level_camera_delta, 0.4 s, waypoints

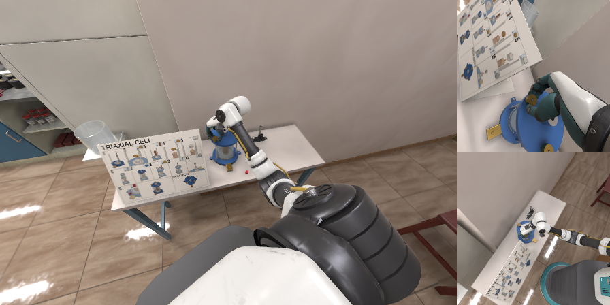R -63 522 526, 0 100 0, -87 0 49, 20, tips 15 30 124, 24 65 124, 6 65 124, -10 40 59, -21 40 54. Base. Head -35 50. Camera 714, 0 77 64, 100 0 0

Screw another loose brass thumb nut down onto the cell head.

R498499501500601500486t501508498i499498500m500498499r500501498l500501499
